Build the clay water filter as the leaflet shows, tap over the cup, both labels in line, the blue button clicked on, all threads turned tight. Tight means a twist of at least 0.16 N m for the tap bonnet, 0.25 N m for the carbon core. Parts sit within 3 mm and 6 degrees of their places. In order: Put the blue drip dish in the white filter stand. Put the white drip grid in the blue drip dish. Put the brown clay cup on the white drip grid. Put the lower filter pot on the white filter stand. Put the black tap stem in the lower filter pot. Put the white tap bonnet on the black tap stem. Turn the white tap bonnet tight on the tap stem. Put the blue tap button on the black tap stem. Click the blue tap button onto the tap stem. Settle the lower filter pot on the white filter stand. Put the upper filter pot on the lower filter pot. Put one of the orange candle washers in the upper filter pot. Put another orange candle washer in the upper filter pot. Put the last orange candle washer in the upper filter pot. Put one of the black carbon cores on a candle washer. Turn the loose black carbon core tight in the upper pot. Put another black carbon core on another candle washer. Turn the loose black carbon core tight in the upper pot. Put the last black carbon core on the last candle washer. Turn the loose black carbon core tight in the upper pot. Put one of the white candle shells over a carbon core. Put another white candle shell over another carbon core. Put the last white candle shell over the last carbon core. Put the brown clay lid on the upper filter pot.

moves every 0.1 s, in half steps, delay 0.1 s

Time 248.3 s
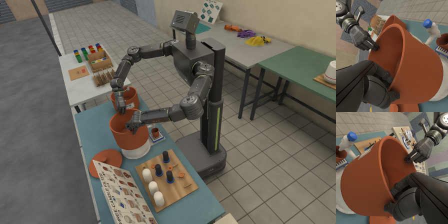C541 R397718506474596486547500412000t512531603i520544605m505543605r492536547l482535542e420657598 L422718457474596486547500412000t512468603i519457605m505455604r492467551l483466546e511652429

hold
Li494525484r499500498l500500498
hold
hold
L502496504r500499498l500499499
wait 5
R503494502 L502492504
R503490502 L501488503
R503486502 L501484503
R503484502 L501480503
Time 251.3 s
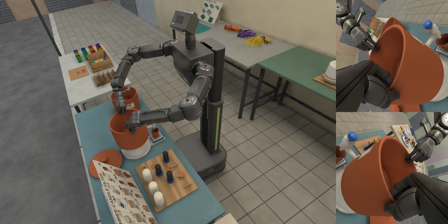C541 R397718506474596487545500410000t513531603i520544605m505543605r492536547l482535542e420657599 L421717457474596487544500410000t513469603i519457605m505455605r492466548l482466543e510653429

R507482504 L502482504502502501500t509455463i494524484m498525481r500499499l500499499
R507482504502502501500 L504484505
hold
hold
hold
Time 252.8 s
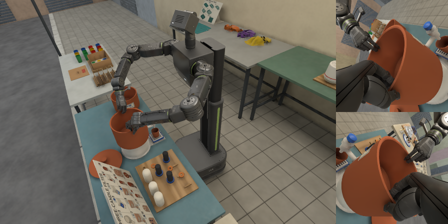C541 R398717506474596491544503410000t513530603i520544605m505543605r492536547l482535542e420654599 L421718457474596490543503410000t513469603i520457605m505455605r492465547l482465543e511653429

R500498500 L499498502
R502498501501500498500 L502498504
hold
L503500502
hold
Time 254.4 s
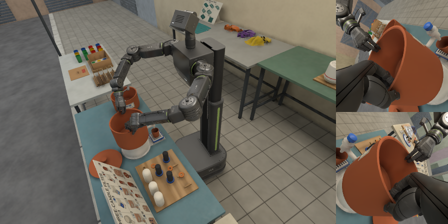C541 R397718506476597491544503410000t513530603i520544605m505543605r492536547l482535542e420655598 L421718457476597491543503410000t512469603i519457605m505456605r492465547l482465543e510654429

L503490502
R506492501 L505492503t508455463i494523485r500499500
R505496503 L504494505
R505498503 L504496505
R505500503 L504500505
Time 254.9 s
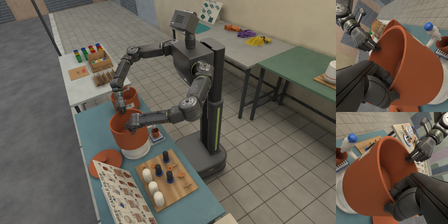C541 R397718506476597491544503410000t513530603i520544605m505543605r492536547l482535542e420655597 L421718457476597491543503410000t512469603i519457605m505456605r492464547l482465543e510654429

hold
Rt506545464i494477485m498475481 L502500504
hold
hold
R503506502t504538476i495482490m499481487 L502506504t506462475i495518489m498520486
Rt500515494i499494497m500493496 Lt501485494i499506497m499508496
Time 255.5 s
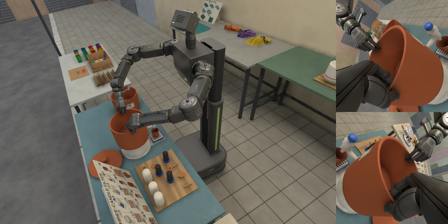C541 R397718506476597491544503410000t512530603i519543605m505543605r492536547l482535542e420656597 L421718457475597491543503410000t512469603i519457605m505456604r492464547l482465543e510654429

Rt500499500i500501500m500501500 Lt500501500i500499500m500499500
Ri500502500 Lt500501500i500498500
Rt500499499i500502500m500502500 Lt501501499i500498500m501498500
Rt500499499i500502500m500503500 Lt501501499i500498500m500498500
Rt501496500i500506500m500508500r500499501l500500501 Lt501504500i500494500m500494500r500501501l500501501
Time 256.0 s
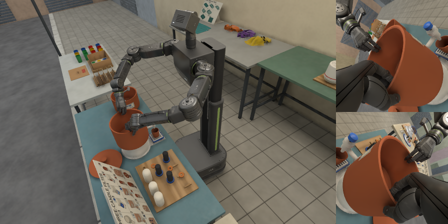C541 R397719506476597491544503410006t512527603i520546605m505545605r492536547l482535542e420656597 L421719457476597491543503410005t511472603i520455605m505454605r492464547l482465543e510655430

Rt501492501i500510501m500511501r500498503l500499503 Lt501508501i500490501m500490501r500502503
Rt501494501r500498505l501498505 Lt501506501r500501505l500502504
Rt500498501m500505500l500499503 Lt501503501i500494501r500501504l500501503
Ll501501505
Ri500501500r500500502l500500501 Lr500500502
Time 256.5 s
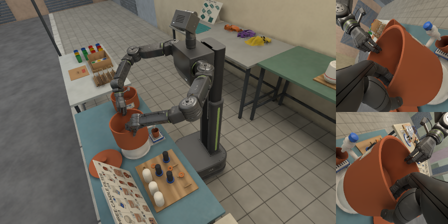C541 R397719506476597491544503410023t513521604i520556606m505556605r492534552l482533547e420656597 L421719457476597491543503410022t513479604i520444606m505444606r492466552l481466546e510655429

R502492504 L501494503r500500502l501501503
R502462504r500500503l501499503 L501476503
R503428511500504500500t500498500i500503500m500503500e501460513 L501452503r500500502l500500501e498476499
R507418538499512502500e501446543 L500432507e500468500
R513432570499522502500i500503500l500500501e506440574 L499424513500504500500t500502500i500497500m500498500e498464503
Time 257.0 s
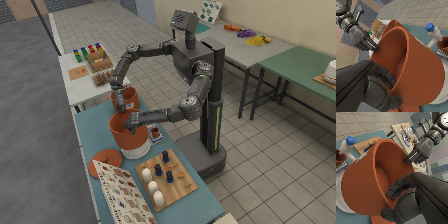C541 R397712506475597492543503410024t513521604i520558606m505558605r492534555l482532549e420653598 L421715457476597491543503410022t513478604i520444606m505443606r492466554l482467550e510653429

R519470599499530502500e512452597 L491430530500508500500m500497500
R519504609497532501500t500499500e517468600 L481444545500514500500t500502500
R516540592498528499500 L477466552497516501500
R512558564498518499500 L479482548497516501500
R508548533500510500500 L486494534
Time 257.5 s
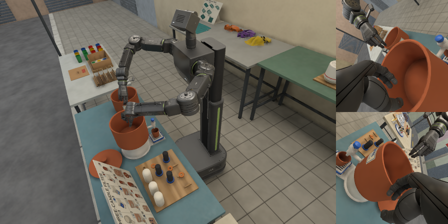C541 R400710525473596495524502403028t512519604i520560606m505559605r492534555l482533550e423644616 L418703464475596492536502407027t513480604i520441606m505441606r492466555l482467550e507647431

R506526513 L495498516500506500500
hold
hold
L503498502
hold
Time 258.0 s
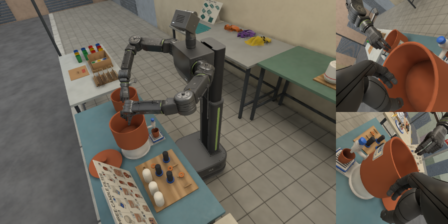C541 R401715528473596496522502402028t512519604i520560606m505559605r492534555l482533550e423646619 L416703467475596493533502405027t513481604i520441606m505440606r492466555l482467550e504647432

hold
hold
L502500501
hold
L502500501
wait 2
B502499496
B506496485
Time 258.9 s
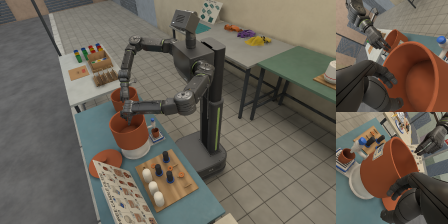C541 R401715528473596496522502402028t512519604i520560606m505559605r492534555l482533550e423646619 L416703467475596493533502406027t513481604i520441606m505440606r492466555l482467550e504647432

R501500503 B513491469
B520487453
B525483440
B528481431
B530479427
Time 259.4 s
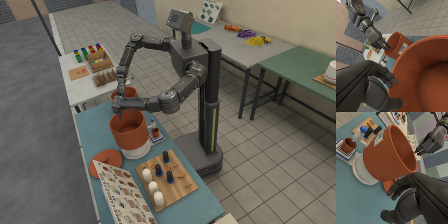C541 R390715546472596500509503400028t512519604i520560606m505559605r492534555l482533550e423646634 L397703484474596497521502402027t513481604i520441606m505440606r492466555l482467550e479647439

B530479428
B528480432
B524483440
B520487452
B514491467
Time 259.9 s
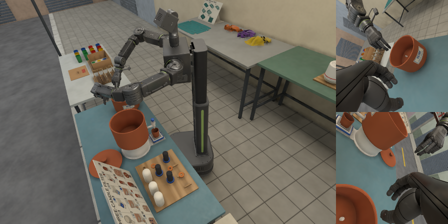C541 R374715588473596506484502401028t512519604i520560606m505559605r492534555l482533550e429646664 L366703525474597503496502400027t513481604i520441606m505440606r492466555l482467550e435647461

B507496484
hold
hold
hold
hold
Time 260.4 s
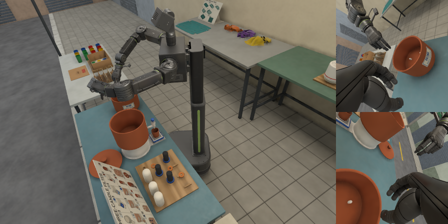C541 R372715598473596508478502402028t512519604i520560606m505559605r492534555l482533550e431645671 L361703536474596504490502401027t513481604i520441606m505440606r492466555l482467550e425647467

hold
hold
hold
hold
hold
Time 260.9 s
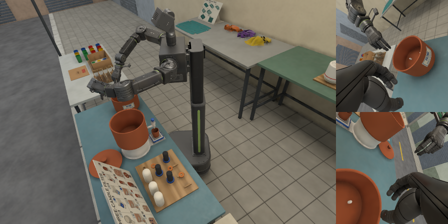C541 R372715598474596508478502402028t512519604i520560606m505559605r492534555l482533550e431646671 L360703536474596504490502401027t513481604i520441606m505440606r492466555l482467550e425647467

hold
hold
R515516521500508500500 L502524532500510500500
R531532541499516502500 L502548560499520502500
R543546560499522502500 L503570589499528502500
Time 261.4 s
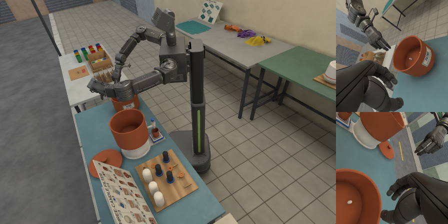C541 R372715598474596508478502403028t512519604i520560606m505559605r492534555l482533550e431646671 L360704537474596505489502401027t513481604i520441606m505440606r492466555l482467550e425648468

R549552568499524502500 L502578603498530503500e449546581
R552554572499526502500e533520530 L503580605500532504500e449550589
R552556572499526502500e556538549 L504582604500532504500e454554596
R551554569499526502500 L502580603501532503500e461560603
R550554567499526502500 L503582601501532503500e470564609
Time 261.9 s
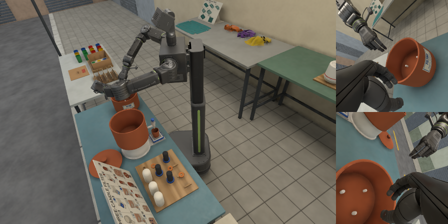C541 R382727613474596512459501409028t512519604i520560606m505559605r492534555l482533550e444652684 L360722559474596510465501406027t513481604i520441606m505440606r492466555l482467550e413660488

R543548560501522503500 L503576596501530503500
R534544547502518501500 L504570585500526504500
R524538529 L503560559498518503500
R514532516500506500500 L502548534499512502500
R507520504 L501530513
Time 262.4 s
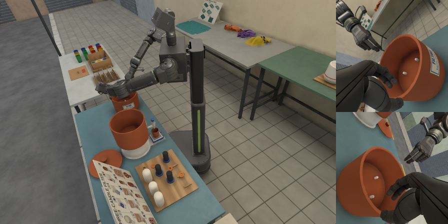C541 R390736624475596516447500415028t512519604i520560606m505559605r492534555l482533550e452659689 L360736576475596514449500414027t513481604i520441606m505440606r492466555l482467550e410670505

L502514504502502501500
hold
L504500498
hold
hold
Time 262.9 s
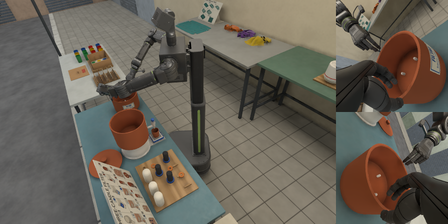C541 R390739625475596516447500415028t512519604i520560606m505559605r492534555l482533550e453660689 L360740578475596515447500415027t513481604i520441606m505440606r492466555l482467550e410673509

hold
hold
R501498494 L501496494
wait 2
L503498495
hold
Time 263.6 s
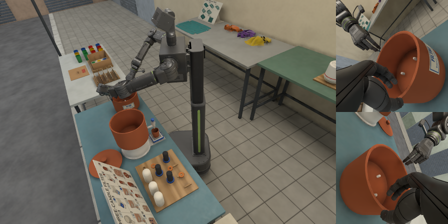C541 R390739624475596516447500415028t512519604i520560606m505559605r492534555l482533550e453660689 L360740578475596515447500415027t513481604i520441606m505440606r492466555l482467550e410673509

hold
hold
R499516497 L504516498
R499534494 L506532499
R499548494 L506544499
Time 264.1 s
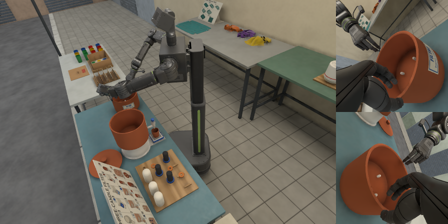C541 R390740624475596516447500415028t512519604i520560606m505559605r492534555l482533550e452661689 L360741577475596515447500415027t513481604i520441606m505440606r492466555l482467550e410673509

R499550497 L504544498
R501542498 L504540498
R502534497 L504530498
R504520498 L504518498
hold
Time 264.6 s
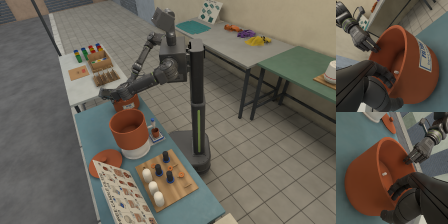C541 R390750624475596516447500415028t512519604i520560606m505559605r492534555l482533550e450666687 L360750577475596515447500415027t513481604i520441606m505440606r492466555l482467550e412679512

hold
hold
Rt500503500i500496500m500498500 Lt500497500i500504500m500504500
Rt500505500i500494500m500496500 Lt500495500i500507500m500506500
R501498498t500505500i500494500m500496500 Lt500495500
Rt500505500i500494500m500496500 Lt500495500i500507499m500506499
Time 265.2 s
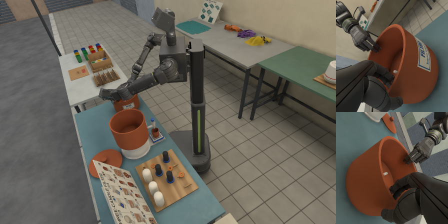C541 R390750624475596516447500415022t513522604i520556606m505557605r492534555l482533550e450667686 L360750577475596515447500415020t513477604i520446606m505445606r492466555l482467550e412679512

Rt500504500i500494500m500496500 Lt500496500i500507499m500506499
Rt500504500i500494500m500496500 Lt500496500i500506500m500506500
Rt500504500i500493499m500495500 Lt500496500i500505500m500505500
Rt500504500i500493499m500495500 Lt500496500i500505500m500505500
Rt500504500i500494500m500495500 Lt500495500i500505500m500505500
